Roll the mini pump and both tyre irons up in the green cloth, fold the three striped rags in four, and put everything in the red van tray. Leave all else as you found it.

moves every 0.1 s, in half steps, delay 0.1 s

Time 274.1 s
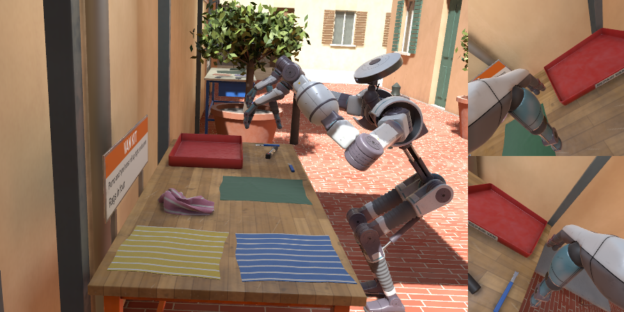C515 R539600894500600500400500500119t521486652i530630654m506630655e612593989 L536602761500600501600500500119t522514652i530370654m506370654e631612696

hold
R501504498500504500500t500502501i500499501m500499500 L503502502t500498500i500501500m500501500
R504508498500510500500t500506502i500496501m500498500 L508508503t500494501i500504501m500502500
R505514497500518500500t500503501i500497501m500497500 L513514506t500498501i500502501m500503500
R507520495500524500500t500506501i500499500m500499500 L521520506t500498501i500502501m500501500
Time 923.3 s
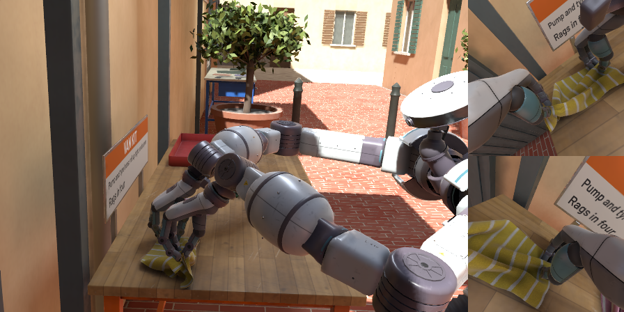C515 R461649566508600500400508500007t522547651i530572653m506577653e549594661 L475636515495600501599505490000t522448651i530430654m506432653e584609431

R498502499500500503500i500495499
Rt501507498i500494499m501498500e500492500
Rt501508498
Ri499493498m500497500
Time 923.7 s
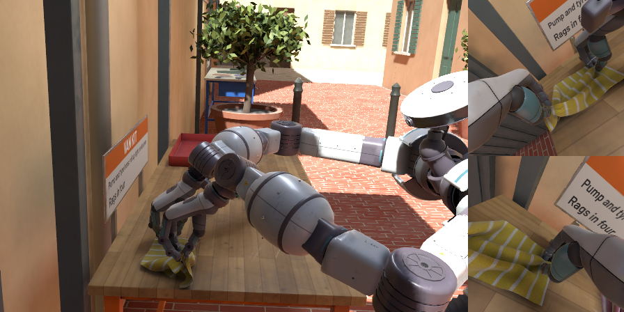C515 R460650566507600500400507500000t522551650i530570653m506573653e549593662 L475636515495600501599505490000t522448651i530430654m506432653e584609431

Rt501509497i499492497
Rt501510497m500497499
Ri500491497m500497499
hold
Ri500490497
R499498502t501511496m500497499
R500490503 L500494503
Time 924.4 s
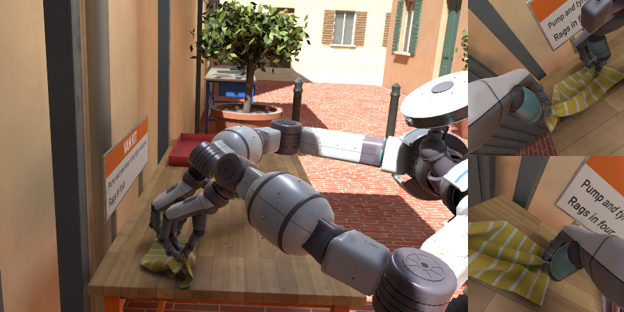C515 R460650566507600500400507500000t522551651i530570654m506571653e549593662 L475636515495600501599505490000t522448651i530430654m506432653e584609431

R503480505500500503500i499490496 L501488506
R505466509499500504500 L502480507499498502500
R506454512499500504500 L505476509
R509450512501500506500 L506474512500498503500
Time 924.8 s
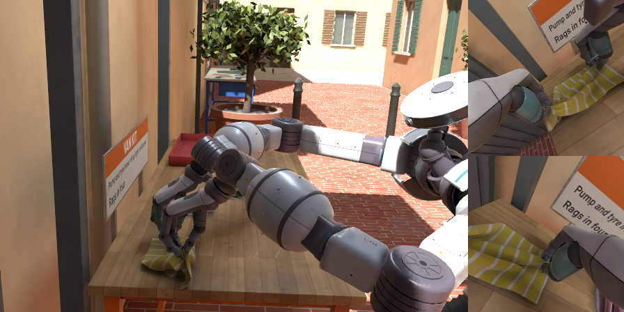C515 R461643568504600500400504500000t522551651i529570654m506570653e550591664 L476632516494600500599506491000t522448651i530430654m506432653e583607432

R510452510501500506500e507472513 L504474511
R511454511e511472519 L507476508500498503500
R511454511499500504500e509478517 L508476509500498503500
R513456513501500506500e509482517 L508478509
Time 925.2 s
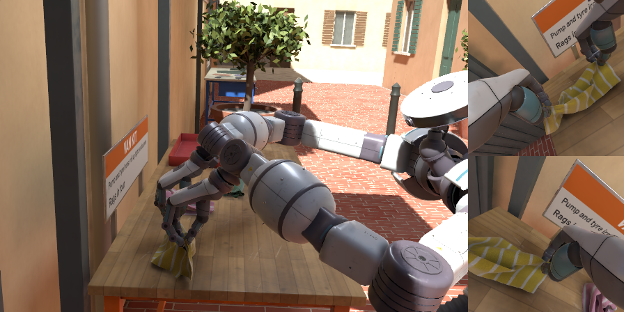C515 R463632570500600500400500500000t522551651i529570654m506570653e552585668 L477627518492600501599508493000t522448651i530430654m506432653e582606432

R513454513501500506500e509476515 L507478511502498501500
R514456511e510476516 L510480510500496503500
R516458512500500503500 L511480509
R516456512501500506500 L511478509500498503500
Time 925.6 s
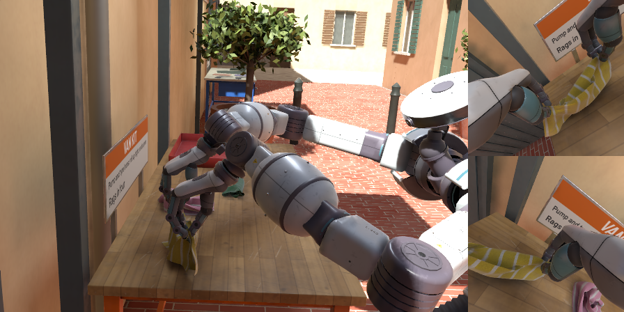C515 R466623573497600500400497500000t522551651i529570654m506570653e554580672 L479622520490600501599510494000t522448651i530430654m506432653e582604433

R517458514501500506500 L514480508500498503500
R520458513501500506500 L515482507
R521458512501500506500 L517482508500498503500e500486500
R523460513499500504500e514476524 L517482511500498503500e502488497
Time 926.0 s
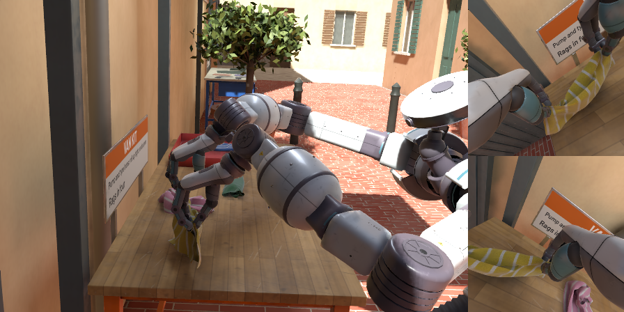C515 R470613576492600501400492500000t522551651i529570654m506570653e557577676 L482618522488599501599512496000t522448651i530430654m506432653e582602433

R524460514499500504500 L518482509500498503500e501492498
R526458513501500506500 L519482508500498503500e503488500
R529464512501500506500 L522484507499498502500e502494497
R527460514499500507500 L521484509499498502500e501492498
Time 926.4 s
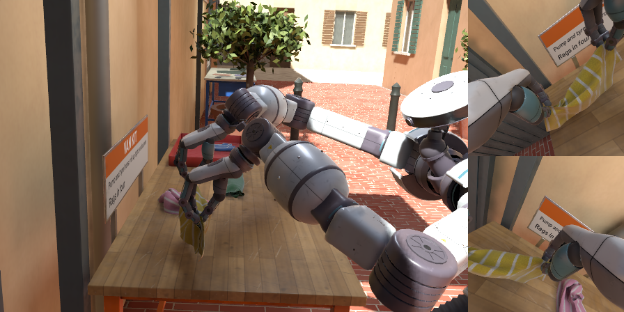C515 R476604579487599500401487500000t522551651i529570654m506570653e561572681 L487614524486599501599514498000t522448651i530430654m506432653e583600432

R530466514499500504500 L523488510499498502500
R530458514499500504500 L524482509500498503500
R534466514502500504500 L527486508502498501500
R534464514501500506500 L527486508500498503500
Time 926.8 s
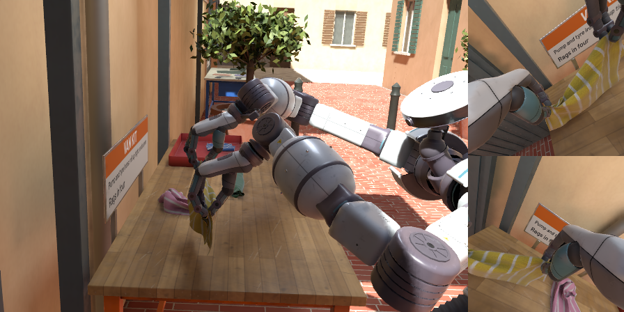C515 R483596582483599500401483500000t522551651i529570654m506570653e565569686 L492611526484599500599516499000t522448651i530430654m506432653e583599431

R533466513501500506500 L525486507
R527472511500500503500 L521490506
R519480508499500502500 L515492504500498500500
R510492503 L507498501
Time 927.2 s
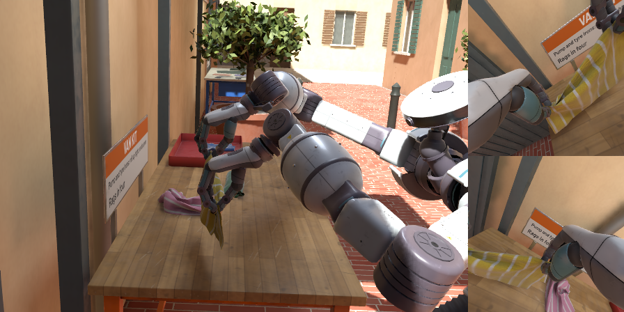C515 R489590584479598500402479500000t522551651i529570654m506570653e568567690 L497608527483598500598517500000t522448651i530430654m506432653e584598431

hold
hold
hold
hold
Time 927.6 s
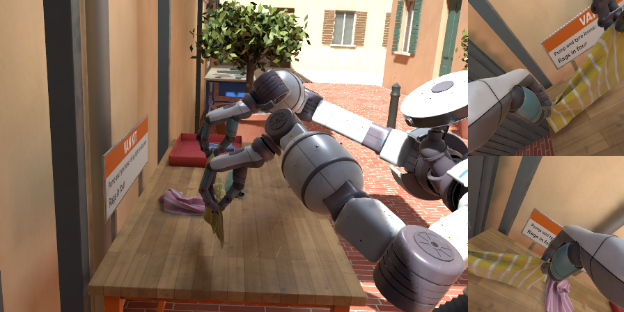C515 R489590584480598500402480500000t522551651i529570654m506570653e568567690 L497609527483599500599517501000t522448651i530430654m506432653e584598431

hold
hold
hold
L500500500
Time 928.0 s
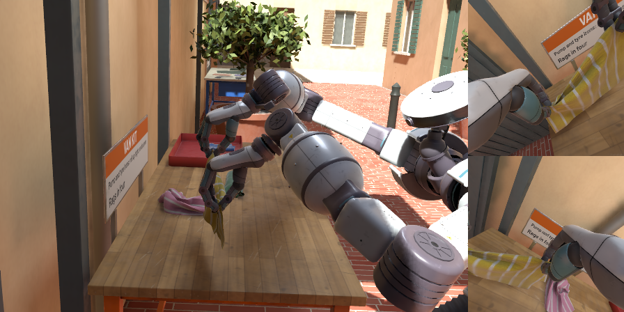C515 R489590584480598500402480500000t522551651i529570654m506570653e568567690 L497609527483599500599517501000t522448651i530430654m506432653e584598431

R500500500502500501500
Re503492500
hold
hold
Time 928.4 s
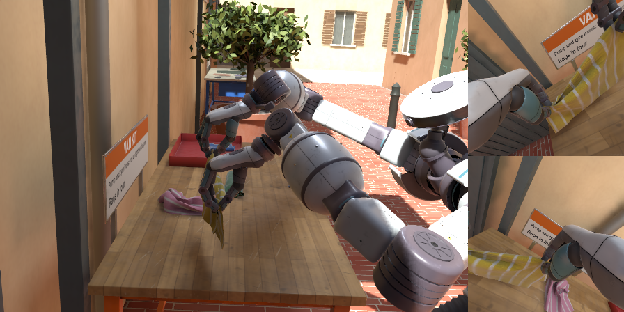C515 R489590584479598500402479500000t522551651i529570654m506570653e568566690 L497609527483599500599517500000t522448651i530430654m506432653e584598431

hold
hold
hold
hold
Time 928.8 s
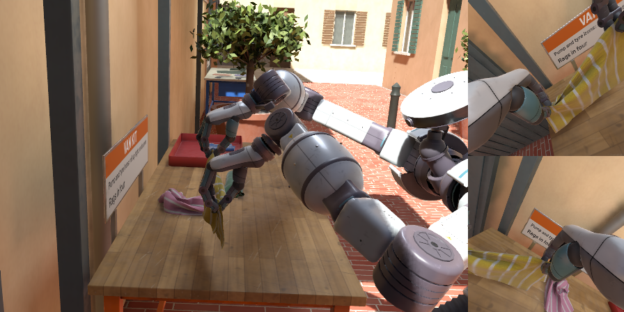C515 R489590584479598500402479500000t522551651i529570654m506570653e568566690 L497608527483599500599517500000t522448651i530430654m506432653e584598431

hold
hold
hold
hold
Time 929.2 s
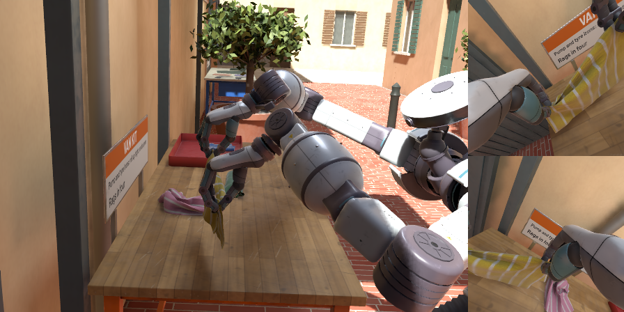C515 R489590584479598500402479500000t522551651i529570654m506570653e568566690 L497609527483599500599517500000t522448651i530430654m506432653e584598431

hold
hold
hold
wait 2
R514500501500500503500 L514502501499500504500
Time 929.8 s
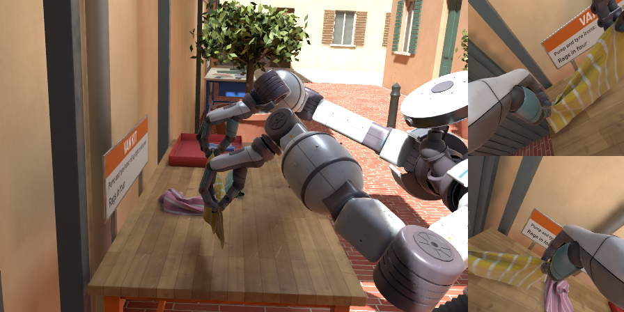C515 R489590584479598500402479500000t522551651i529570654m506570653e568566690 L497609527483599500599517500000t522448651i530430654m506432653e584598431

R529504502499500507500 L529506502499500507500
R544506502499500512500 L543510501500500513500e527502478
R554510502500500513500 L550514501500500516500
R553512501500500513500 L543516501500500516500
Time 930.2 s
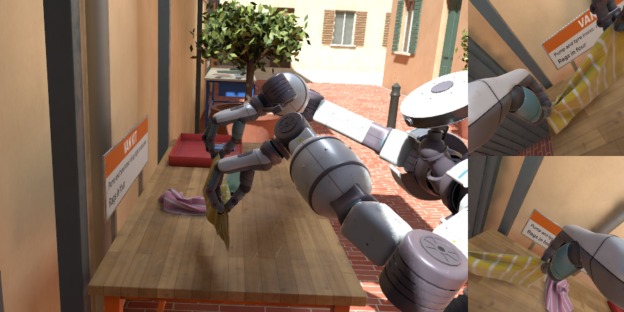C515 R496591585473596500404473500000t522551651i529570654m506570653e571567694 L503610528476597500597524501000t522448651i530430654m506432653e589599426

R546514500500500513500e514502518 L533516500501500511500
R534516502500500513500e513498516 L520518500501500506500
R529514502500500510500e509504512 L514516501
R524514501501500506500 L510514500499500502500
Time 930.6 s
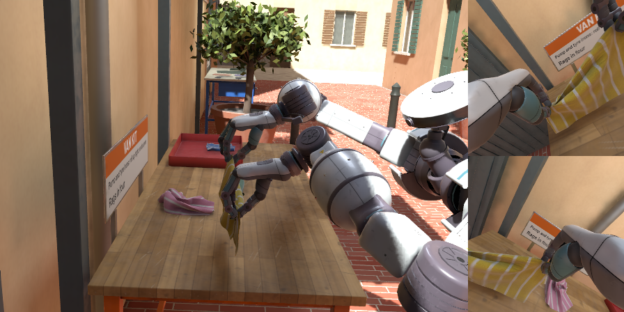C515 R505594585463593500407463500000t522551651i529570654m506570653e573568698 L510614528468595500595532501000t522448651i530430654m506432653e593602423

R519516502500500503500 L508514499
R514518501 L506516499
R512518501500500503500 L500516500
R504518501 L490516500500500497500
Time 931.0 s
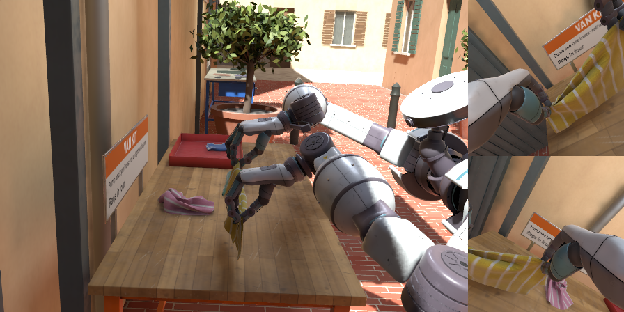C515 R509597585460592500408460500000t522551651i529570654m506570653e574570699 L511617528468595500595532501000t522448651i530430654m506432653e594604423

R496516499 L483516499499500494500
R488516499 L480516500
R483516499 L477516500501500496500
R477516500e497504498 L476516499501500496500
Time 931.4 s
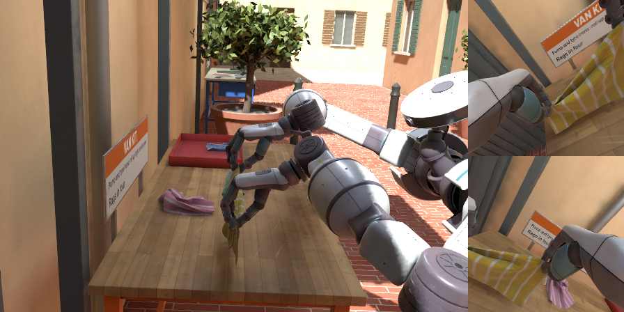C515 R507601585459591500409459499000t522551651i529570654m506570653e573573699 L508620528470596500596530500000t522448651i530430654m506432653e592605424

R474518500 L477514500500500497500
R474518500 L479514501500500497500
R473522502 L479516501500500497500e492498507
R469522501499500502500 L477516500500500497500
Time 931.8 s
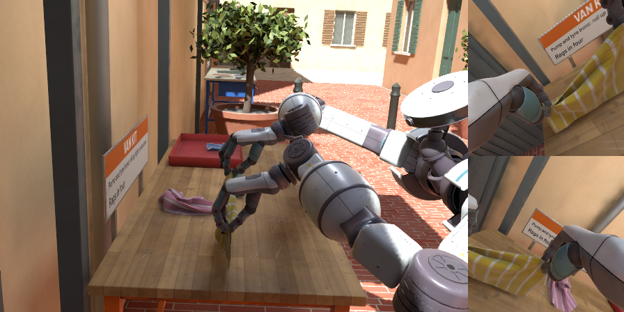C515 R502605585460591500409460499000t522551651i529570654m506570653e572575699 L503624528474596500596526500000t522448651i530430654m506432653e590606426

R467526500 L478514498500500497500
R466530501500500503500 L478516498
R463530502e492516494 L477516500501500498500
R462532500500500503500e491514493 L477516500500500497500
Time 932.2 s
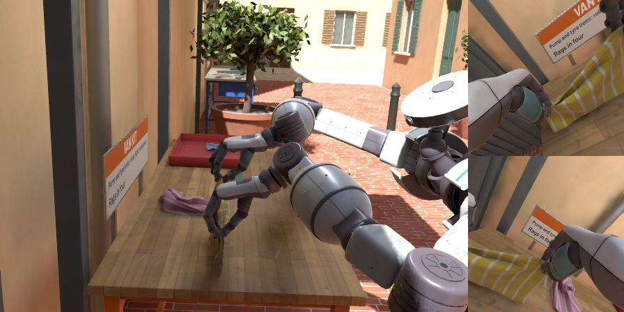C515 R494611585459591500409459500000t522551651i529570654m506570653e570579698 L498627527475597500597525501000t522448651i530430654m506432653e589607427

R459530501e491520493 L477516500500500497500
R459530501e491520493 L479514501500500497500
R459534501499500502500e492520497 L480516500500500497500
R460532499499500504500e491522493 L478514498500500497500
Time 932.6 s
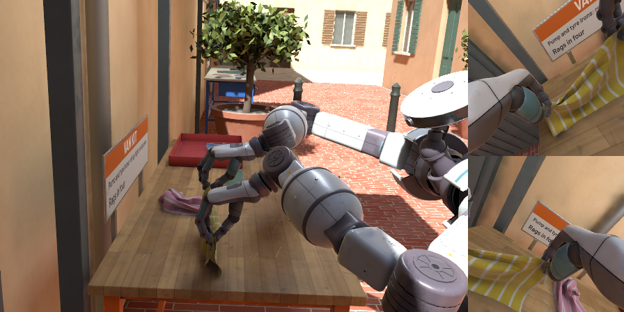C515 R485618585458591500409458500000t522551651i529570654m506570653e568583696 L493630528478598500598522501000t522448651i530430654m506432653e586608429

R462532500e491522493 L477514500
R459532501499500504500e492518494 L479514501502500497500
R456532501499500504500 L479516501501500496500
R454530500499500504500 L477512500500500497500
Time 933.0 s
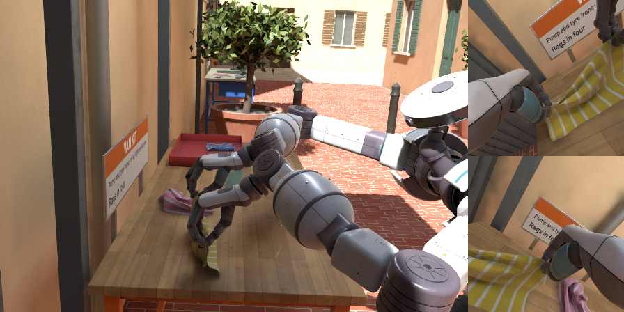C515 R476625585456590500410456500000t522551651i529570654m506570653e565587694 L488634528481598500598519501000t522448651i530430654m506432653e584609431

R454532500499500504500 L477514500500500497500
R453532501501500506500e488522486 L478514498500500497500
R456532501e490516487 L480512500500500497500
R462532500499500504500e492520491 L483510499500500497500
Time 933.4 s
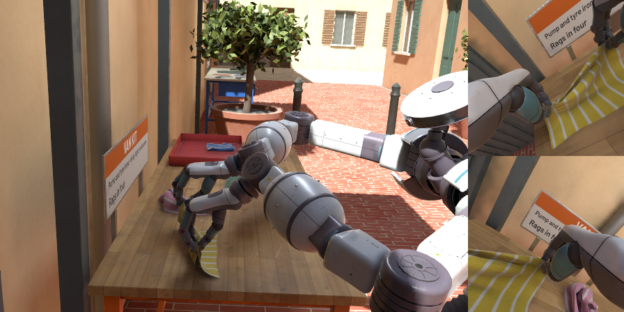C515 R466632586453588501412453500000t522551651i529570654m506570653e563592691 L484637528483599500599517500000t522448651i530430654m506432653e582610433

R469530501499500504500e493520492 L484510500500500497500
R479528501499500504500e495518493 L487510500500500497500
R490524500 L493508499500500497500
R497528500 L496508499501500496500
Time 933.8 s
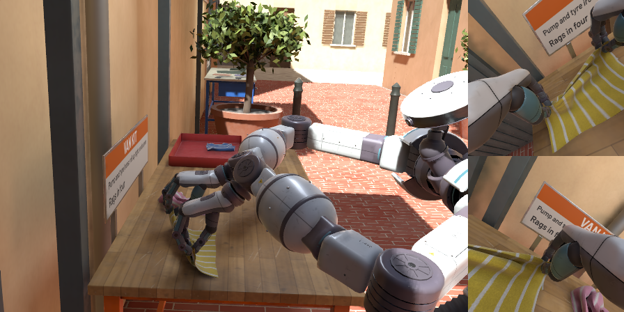C515 R459638585451587500413451500000t522551651i529570654m506570653e562595689 L480639528486599500599514500000t522448651i530430654m506432653e580611435

R500526500500500500500 L497506500
R502526501 L497506500
R502524501500500497500 L498508499500500497500
R502520501e500502500 L498506499
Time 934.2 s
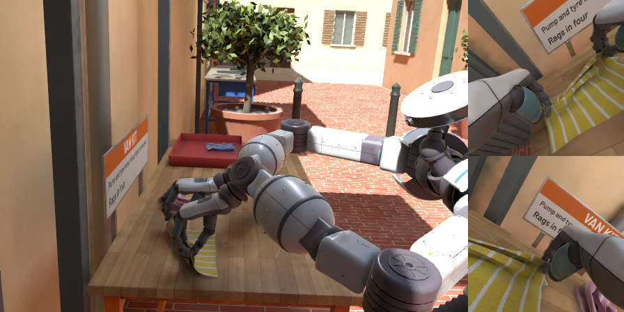C515 R460644585451587500413451500000t522551651i529570654m506570653e561599689 L480641528488599500599512500000t522448651i530430654m506432653e580611435

R500516500500500497500 L497504500500500497500
R497510500501500493500 L496504499
R493508499502500491500 L491502498500500497500
R486502499500500490500 L487502500
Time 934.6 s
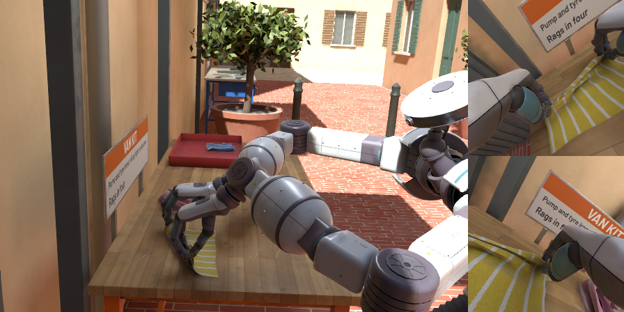C515 R459647586455589500411455500000t522551651i529570654m506571653e561598688 L479642528490599500599510500000t522448651i530430654m506432653e579611436

R480502500500500490500 L484502500500500497500
R473500502500500490500 L480502500
R470500499500500490500 L477502500501500498500e490494510
R474500500499500492500 L480502500501500498500
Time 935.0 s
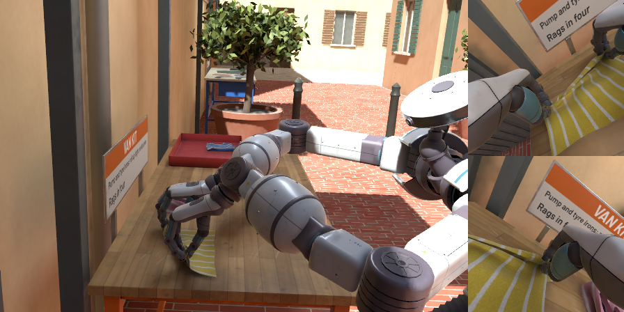C515 R455648586462593500407462500000t522551651i529570654m506571653e559597684 L475642528492600500600508500000t522448651i530430654m506432653e577611438

R482500501499500494500e493490487 L487500500
R490498500 L494498501
R498498499 L498498499500500500500
hold
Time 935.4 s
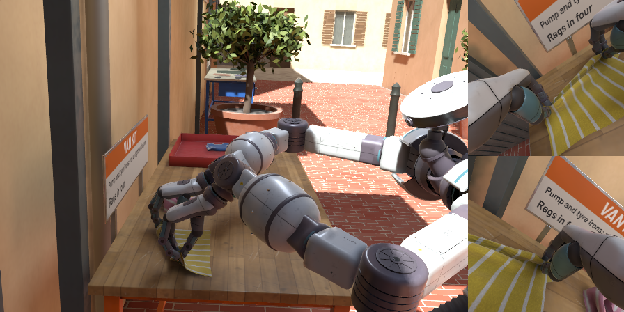C515 R452648585465594500406465500000t522551651i529570654m506571653e558596683 L473642528493600500600507500000t522448651i530430654m506432653e576611439

hold
hold
hold
hold
L494500501
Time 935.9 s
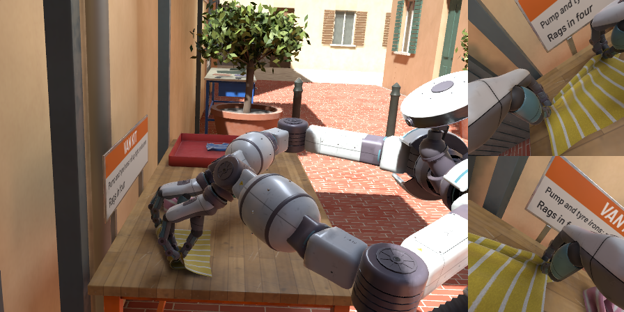C515 R452648585465594500406465500000t522551651i529570654m506571653e558596683 L473642527493600500600507500000t522448651i530430654m506432653e576611439

R497500500 L487502500
L477504500
R496500499t501510497i500490497 L473504499
R494498501t501509497i500491497m500498500 L476502499
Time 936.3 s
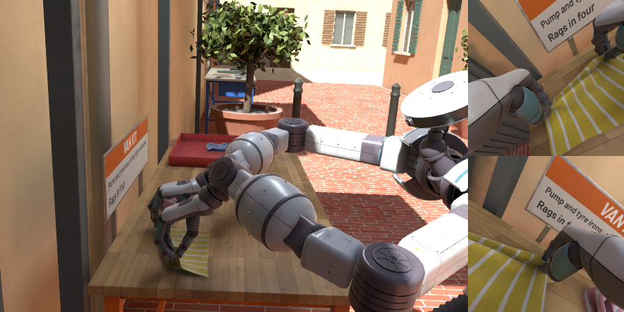C515 R451648585465594500406465500000t522551651i529570654m506570653e558596683 L469643527493600500600507500000t522448651i530430654m506432653e574611441

R494498501t501508497i500492497 L483500499
R494498501t501504499i500494498m501500500 L487500500t501493498i500506498m499500500
R493498499t500497501i500499500m500502501 L487500500t500502500i500501499m499497501
R493498499t500489502i500506501m500506501 L488500499t500510502i500495501m500493502
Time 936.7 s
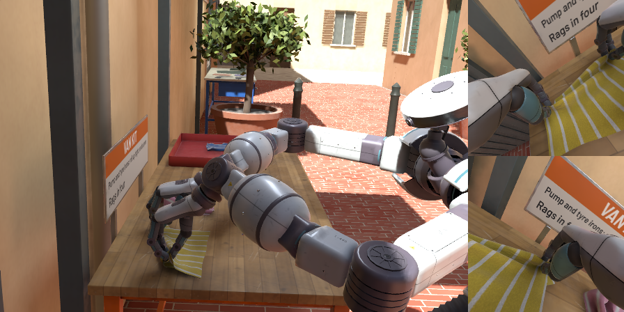C515 R450647586465594500406465500000t522550652i530570654m506571654e558596682 L465643527493600500600507500000t522449652i530430654m506431653e573611443

R493498499t500492502i500504501m500502501 L492500501t500508502i500497501m500496502
R494498501t500491501i500506500m500504500 L493500502t500509502i500494501m500495501
R496496499501500498500t500497500i500501500m500501500 L493498499t500503500i500499500m500499500
R497490500501500496500t500496500i500504500m500504500 L494498498t500505500i500496500m500496500
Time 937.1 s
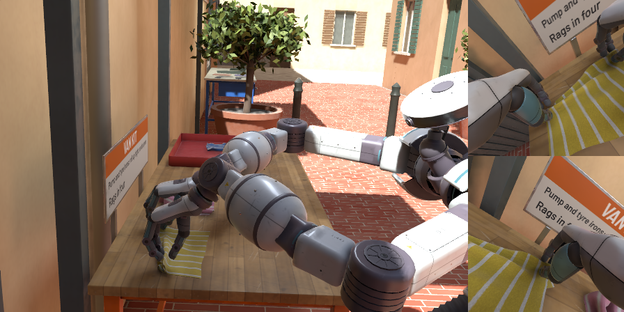C515 R448647586466594500406466500015t522540653i530576655m506576654e557596681 L463643527493600500600507500013t522459654i530425655m506425655e572611444

R498480499501500493500t500499500i500501500m500501500 L494494498t500500499i499500500m501500500
R500470500499500492500t500496500i500504500m500504500 L494484501t500503500i500497500m500497500
R501464498499500492500t500498500i500501500m500501500e499472494 L494474501t500501500i500499500m500499500e495482503
R502466501499500492500t500496500i500505500m500504500e499470494 L497472500t500505500i500496500m500495500
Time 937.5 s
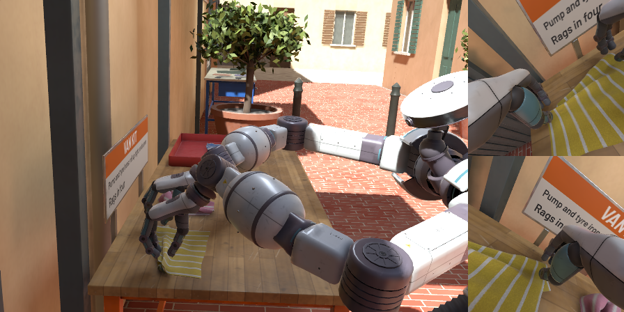C515 R448641585471596500404471500021t521537653i530579655m506579654e557592680 L462640527493600500600507500018t521461653i530423655m506423655e571609445

R504472501500500490500t500499500i500502500m500501500 L500474500t500501500i500499500m500499500
R513480500501498488500t500496500i500504500m500504500 L503484500500500497500t500504500i500496500m500496500
R526490500501498486500t500498500i500501500m500502500 L510494500501500496500t500501500i500499500m500499500
R547494502500500484500t500495500i500504500m500505500 L526500500499500494500t500505500i500495500m500496500
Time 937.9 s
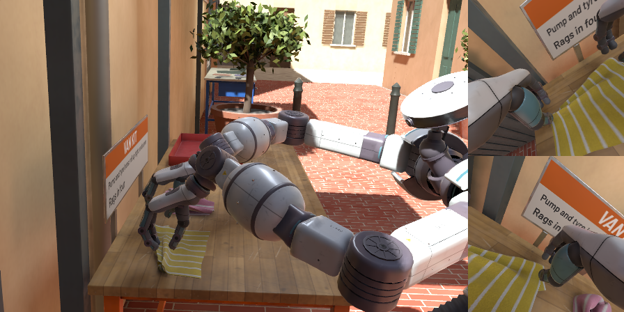C515 R452637585480598500402480499028t521534653i530582655m506583654e557588680 L463636527494600500600506500025t521465653i530419655m506419655e571607445

R565494498499500482500t500499500i500501500m500501500e510484516 L542500498499500494500t500501500i500499500m500499500
R571492497499498482500t500496500i500504500m500504500e512480517 L552498498501500493500t500504500i500496500m500496500
R568494498501498483500t500493500i500506500m500506500 L552498498501500493500t500501500i500499500m500499500
R557504499501498486500t500490500i500510500m500509500 L544504499t500505500i500496500m500496500
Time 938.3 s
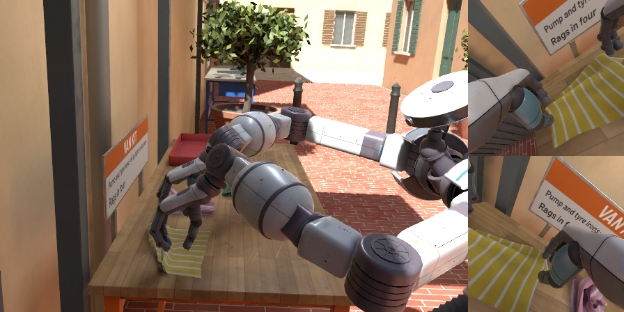C515 R467636585492600500400492498038t521529653i530587655m506587654e560585684 L474636527498600500600502500031t521468653i530416655m506416655e574607441

R542510498500498490500t500491500i500509500m500509500 L534510499500496497500t500507500i500493500m500493500
R534518499501498493500 L528516499t500510500i500490500m500490500
R530520498501498493500 L526520500500496497500t500509500i500491500m500491500
R521520499501498493500e503498505 L518520499
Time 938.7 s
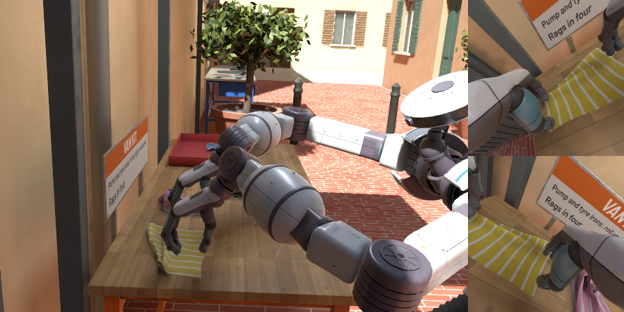C515 R476639585498600500400498497055t521521653i530596655m506596654e561586687 L481639527500600500600500503051t521477653i530406655m506406655e577609438

R514514498e500500500 L511516499500498500500
R506508499e500500500 L506508499
Re500500500
hold
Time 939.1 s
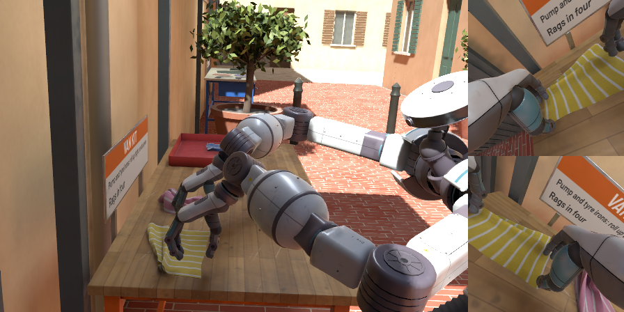C515 R477641585500600500400500496055t521520653i530596655m506596654e561586687 L482641526500600500600500504056t521480653i530404655m506404655e578610437

hold
R500506497500502500500 L493506499500502500500
R499514494 L485512496500506500500e500498500
R499522492500504500500 L479520494500510500500
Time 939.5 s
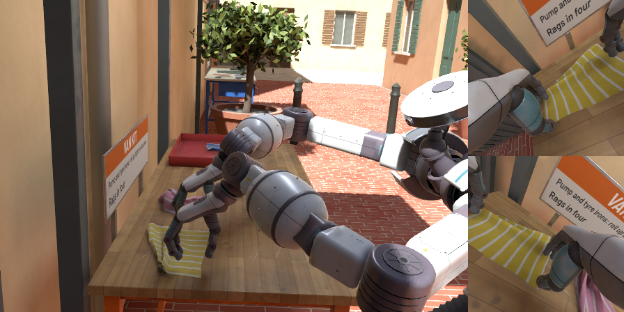C515 R477642584500600500400500497055t521520653i530596655m506596654e561586686 L481642526500600500600500502056t521480653i530404655m506404655e578610437

R498524493500504500500 L476520491500514500500
R499524494500504500500 L479522494500514500500
R500520497 L485518496500510500500
R500516500 L493518499
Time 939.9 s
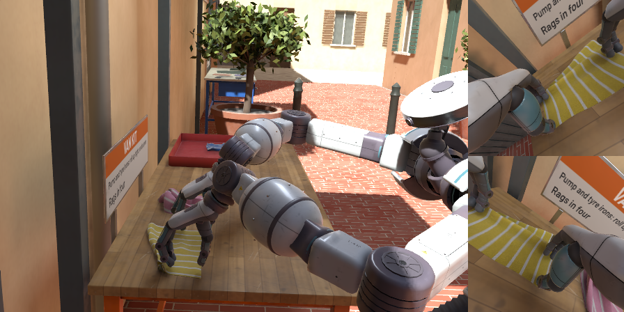C515 R477647583500600500400500500055t521520653i530596655m506596654e560589685 L476647525500600500600500492056t521480653i530404655m506404655e578612437

R500514500 L497516500
R500514500 L497516500
R500512500 L497514500
R500508500 L500510500
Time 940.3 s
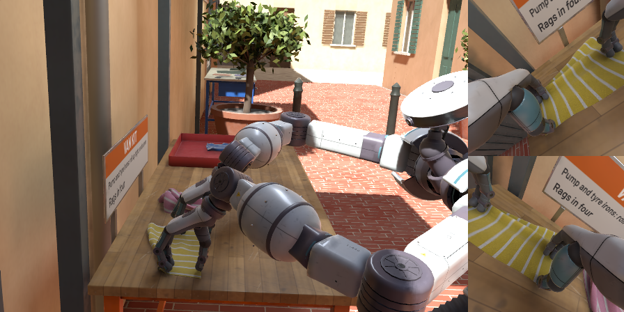C515 R477650583500600500400500500055t521520653i530596655m506596654e559591685 L476650525500600500600500492056t521480653i530404655m506404655e578613437

L500506500
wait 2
Rt501502500i500498500m500499500 Lt500498500i500503500m500502500
R497506500t501503500 L497502500t501495500m500501500
Rt501507500i500497500 L496504499t501492499i500505499m500502499
